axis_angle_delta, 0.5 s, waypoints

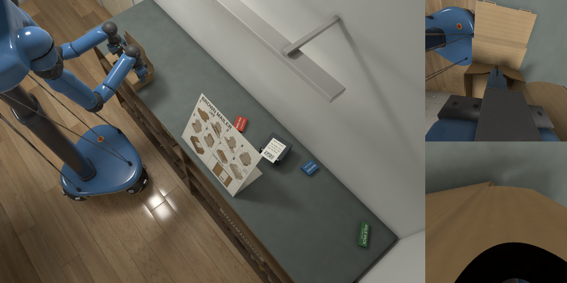R 449 -97 59, 0 0 -100, 4 -100 0, 10. L 442 115 57, 1 0 -100, 100 3 1, 2. Base. Camera 80 -1269 1574, 26 37 -89, 79 -61 -2

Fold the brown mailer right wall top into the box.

right position: 0.1 -0.1 -0.1; rotation: -0.99 0.11 -0.03 0.4; gripper: 3.0
left position: 0.0 0.0 -0.5; rotation: -0.61 0.79 -0.09 0.3; gripper: 0.7
base: 0.0 0.0 0.0
